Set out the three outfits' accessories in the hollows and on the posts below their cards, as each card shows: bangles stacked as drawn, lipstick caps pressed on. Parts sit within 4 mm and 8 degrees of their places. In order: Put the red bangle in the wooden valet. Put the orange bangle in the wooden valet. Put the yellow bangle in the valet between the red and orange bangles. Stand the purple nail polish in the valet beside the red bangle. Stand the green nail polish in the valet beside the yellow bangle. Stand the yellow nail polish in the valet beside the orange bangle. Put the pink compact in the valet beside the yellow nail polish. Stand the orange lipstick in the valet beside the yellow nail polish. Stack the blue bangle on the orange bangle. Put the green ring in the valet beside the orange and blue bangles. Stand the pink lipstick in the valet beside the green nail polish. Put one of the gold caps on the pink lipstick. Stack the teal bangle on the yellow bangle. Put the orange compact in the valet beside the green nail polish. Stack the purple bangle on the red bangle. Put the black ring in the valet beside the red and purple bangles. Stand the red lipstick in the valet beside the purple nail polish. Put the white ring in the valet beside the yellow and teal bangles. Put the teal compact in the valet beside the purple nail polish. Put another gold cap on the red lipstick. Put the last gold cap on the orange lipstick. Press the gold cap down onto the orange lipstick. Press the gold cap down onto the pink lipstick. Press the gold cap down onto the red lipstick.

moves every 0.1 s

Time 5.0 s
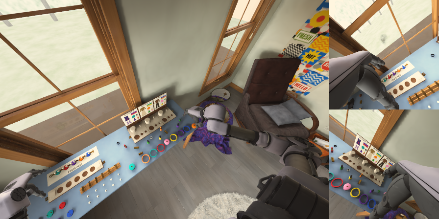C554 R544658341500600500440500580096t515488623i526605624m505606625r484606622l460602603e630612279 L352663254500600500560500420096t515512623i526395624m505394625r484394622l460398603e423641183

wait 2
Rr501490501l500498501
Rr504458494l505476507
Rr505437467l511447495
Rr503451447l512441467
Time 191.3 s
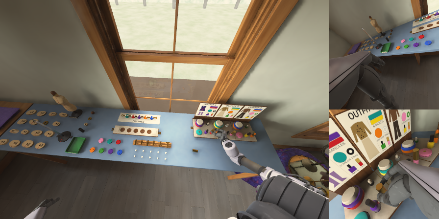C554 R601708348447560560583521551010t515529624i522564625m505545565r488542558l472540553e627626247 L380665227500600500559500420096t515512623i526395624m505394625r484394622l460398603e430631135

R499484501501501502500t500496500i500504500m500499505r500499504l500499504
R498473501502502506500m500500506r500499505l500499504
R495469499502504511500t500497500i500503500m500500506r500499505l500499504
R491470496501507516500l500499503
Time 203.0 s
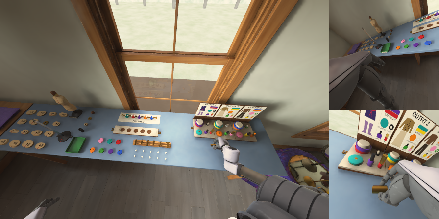C554 R600711321488599506543499590006t514532624i522560625m505545563r488542556l472539551e633619238 L380665227500600500559500420096t515512623i526395624m505394625r484394622l460398603e430631135

R548490513497498479500
R546490512497498479500
R545491512498497479500
R546491512498497479500
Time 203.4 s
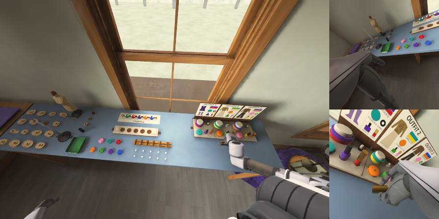C554 R621706327518598503538490592006t514532624i522560625m505545563r488542556l472539551e637611247 L380665227500600500559500420096t515512623i526395624m505394625r484394622l460398603e430631135

R545491512498497479500
R546491513498497479500
R546491513498498480500t505513496i499487495r500501499l500501500
R548491512498498480500
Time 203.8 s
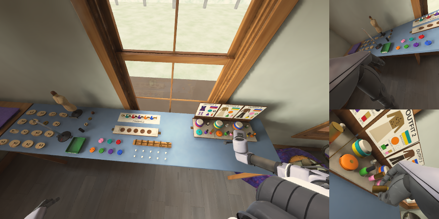C554 R641702332545589501530483594006t514532624i522560625m505545563r488542556l472540551e638609252 L380665227500600500559500420096t515512623i526395624m505394625r484394622l460398603e430631135

R548491512498497480500
R550492513498497479500
R553492514498497479500
R553493513498497480500
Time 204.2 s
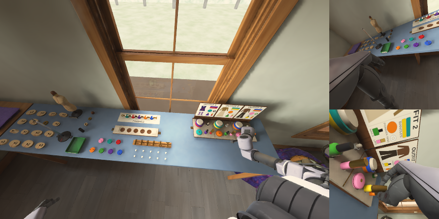C554 R663698338569572501521479595006t516531624i522560625m505545563r488543555l472540551e636612255 L380665227500600500559500420096t515512623i526395624m505394625r484394622l460398603e430631135

R552495513498498482500
R544499511499498486500
R534502508500498490500
R519503504500499494500t502514496
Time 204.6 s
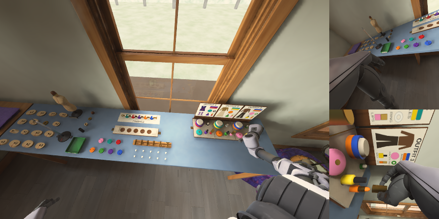C554 R682696342583556502513477596006t516531624i522560625m505545563r488543555l472540551e630619259 L380665227500600500559500420096t515512623i526395624m505394625r484394622l460398603e430631135

hold
hold
hold
hold
hold
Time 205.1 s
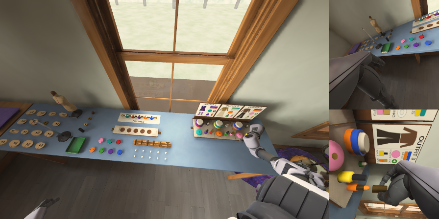C554 R684697343584554502513477596006t515532624i522560625m505545563r488543555l472540551e629621259 L380665227500600500559500420096t515512623i526395624m505394625r484394622l460398603e430631135

hold
R499500500
hold
hold
hold
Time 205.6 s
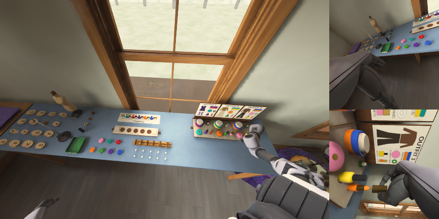C554 R684697343584554502513477596006t515532624i522560625m505545563r488543555l472540551e629621259 L380665227500600500559500420096t515512623i526395624m505394625r484394622l460398603e430631135

R501508500501500501500
R501516501502500501500
R499521500
R499519500
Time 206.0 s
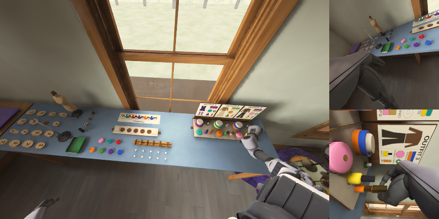C554 R684702343584555503513475596006t515532624i522560625m505545563r488543555l472540551e624626261 L380665227500600500559500420096t515512623i526395624m505394625r484394622l460398603e430631135

R500515500
R500510500
R500505500
hold
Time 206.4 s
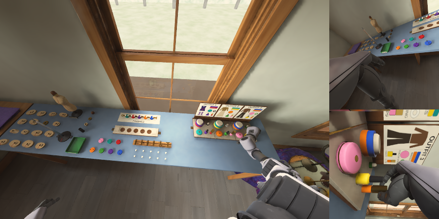C554 R684707343584555503513475596006t515532624i522560625m505545563r488543555l472540551e619630264 L380665227500600500559500420096t515512623i526395624m505394625r484394622l460398603e430632135

hold
hold
R500501500t501507498i499494498
Rt500499500i500499500
Ri500501500
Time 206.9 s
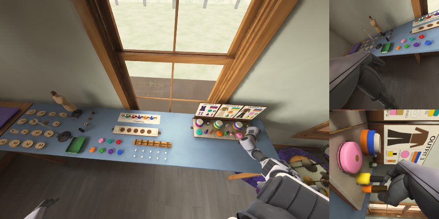C554 R684707343584555503513475596007t514531624i522561625m505545563r488543555l472540551e619630264 L380665227500600500559500420096t515512623i526395624m505394625r484394622l460398603e430631135

hold
Rt501500500i500501500
R500499500t500499500i500501500
R500498500t500496500i500504500
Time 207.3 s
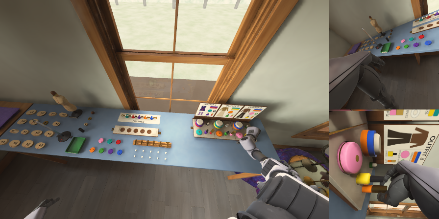C554 R684707343584555503513475596009t515529624i522563625m505545563r488543555l472540551e619630264 L380665227500600500559500420096t515512623i526395624m505394625r484394622l460398603e430631135

R500496500
R500490500m500499503r500499503l500499502
R501483500m500499507r500497506l500499504
R501478500i500501500m500498507r500498507l500499504
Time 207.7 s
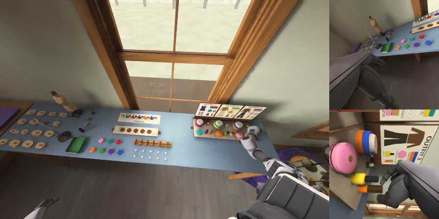C554 R684703343583555503513475596014t514526624i522566625m505544567r488541558l472539553e623627261 L380665227500600500559500420096t515512623i526395624m505394625r484394622l460398603e430631135

R500479500i500501500m500500506r500499506l500499505
R499486500m500500504r500500504
Rt501500500r500500503l500499503
Rm500500502l500499502
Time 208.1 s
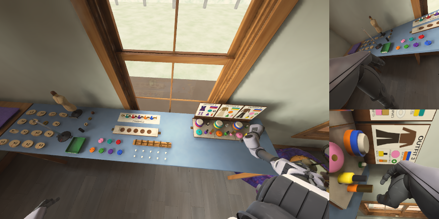C554 R684697343583555503513475596014t514526624i522567625m505543573r489540565l473538558e629621259 L380665227500600500559500420096t515512623i526395624m505394625r484394622l460398603e430631135

hold
Ri500501500
Rt515505500i501511501m500500506r500499501
Rt538523493i503535498m500511531r500500518l500499506
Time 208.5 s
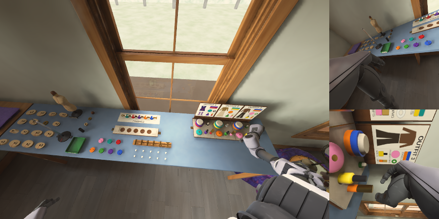C554 R684697343584555503513475596015t525529625i523575626m505543579r489540567l473537560e629621259 L380665227500600500559500420096t515512623i526395624m505394625r484394622l460398603e430631135

Rt548543478i506558486m500553550r499523546l499507528
Rt534556462i506556475m500597527r494574547l492543543
Rt501556458i504534478m500595492r491600511l484579522
Rt485537472i502514488r493576484l484574494
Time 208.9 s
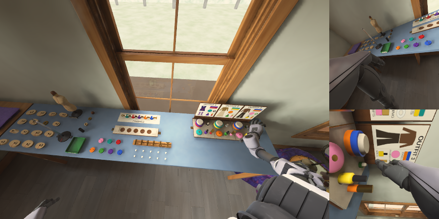C554 R684697343584555503513475596031t566594581i529637603m505644611r482626613l461599603e629621259 L380665227500600500559500420096t515512623i526395624m505394625r484394622l460398603e430631135

Rt491513490i501506494m500511492r498524488l493533487
Rt497500502i499492508m500493506r500502498l498507494
Rt498485510i496463524m500453521r502480511l501494505
Rt488472512i493430526m500412501r506432510l508465513
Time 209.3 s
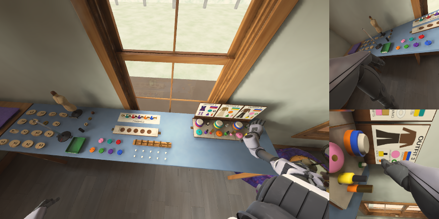C554 R684697343584555503513475596008t557593583i527615620m505617624r482624613l458612595e629621259 L380665227500600500559500420096t515512623i526395624m505394625r484394622l460398603e430631135

Rt476460507i492423512m500413467r508409476l515430495
Rt468458495i495450500m500447453r505432451l513433464
Rt477472494i498477496m500484470r502474458
Rt489486495
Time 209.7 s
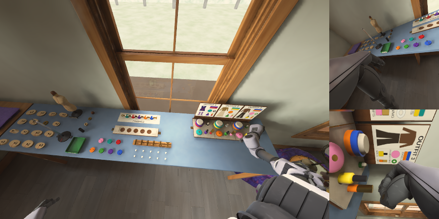C554 R684697343584555503513475596000t525548583i521551626m505544580r489540571l473538566e629621259 L380665227500600500559500420096t515512623i526395624m505394625r484394622l460398603e430631135

Rm500499494r500499494l500499494
R500500500500500501500t497497498i500496499m500500495r500500495l500500495
R501500500502502503500i500496499
R501499500504505506500i500498499
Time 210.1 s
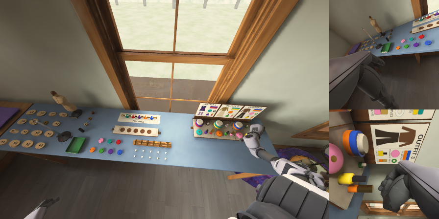C554 R684697343582557502516474595000t521545580i520547625m505544575r489540566l473537560e629621259 L380665227500600500559500420096t515512623i526395624m505394625r484394622l460398603e430631135

R501499500505508509500
R501500500506509511500
R502500500507510512500
R502499500508511513500
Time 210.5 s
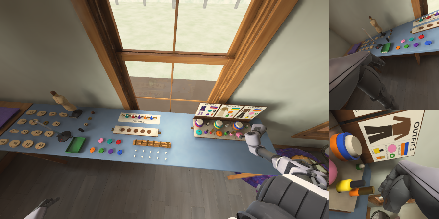C554 R684698342571570498533469589000t521544580i520545624m505544574r489540566l473537559e630619260 L380665227500600500559500420096t515512623i526395624m505394625r484394622l460398603e430631135

R502499500508511513500
R502500500508511513500
R502500500508511513500
R502499500508511512500
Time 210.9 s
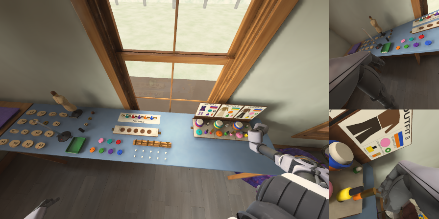C554 R684698342557582497552468579000t521544580i520545624m505544574r489540566l473537559e633615262 L380665227500600500559500420096t515512623i526395624m505394625r484394622l460398603e430631135

R503499499508511513500
R502500499508511513500
R503500499507511513500
R502500499507511513500
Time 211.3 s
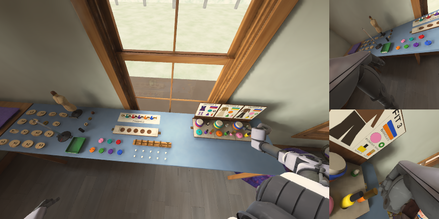C554 R685698342540592499570471566000t521544580i520545624m505544574r489540566l473537559e635611263 L380665227500600500559500420096t515512623i526395624m505394625r484394622l460398603e430631135

R502499499508510513500
R503500499508510512500
R503500499508511512500
R502501499507511513500
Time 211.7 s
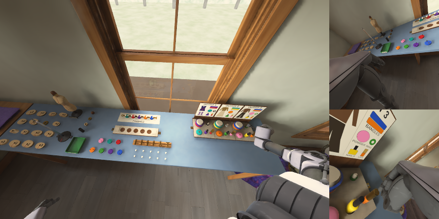C554 R685699342523597505583478551000t521544580i520545624m505544574r489540566l473537559e637606264 L380665227500600500559500420096t515512623i526395624m505394625r484394622l460398603e430631135

R502500499506509511500
R502500499505507509500
R501500499503504505500
hold
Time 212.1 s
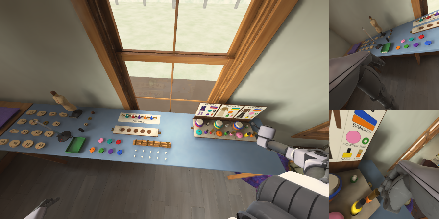C554 R685699342512599509589485542000t521544580i520545624m505544574r489540566l473537559e638603265 L380665227500600500559500420096t515512623i526395624m505394625r484394622l460398603e430631135

R500500500
hold
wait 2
R501505500
R501509500
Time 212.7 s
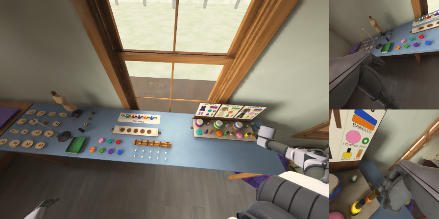C554 R685699342513599509589485543000t521544580i520545624m505544574r489540566l473537559e638604265 L380665227500600500559500420096t515512623i526395624m505394625r484394622l460398603e430631135

R499511499
R498509498
R498509497
R496512495i500501500
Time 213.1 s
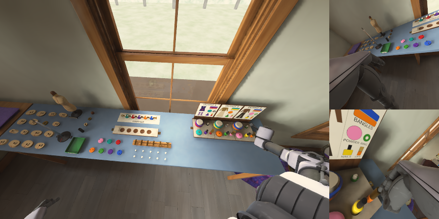C553 R685702342513599510589484543000t521543580i520544623m505544574r489540566l473537559e635609264 L380665227500600500559500420096t515512623i526395624m505394625r484394622l460398603e430632135

R494514493
R493516492i500501501
R493517492i500502501
R492519491i500504501
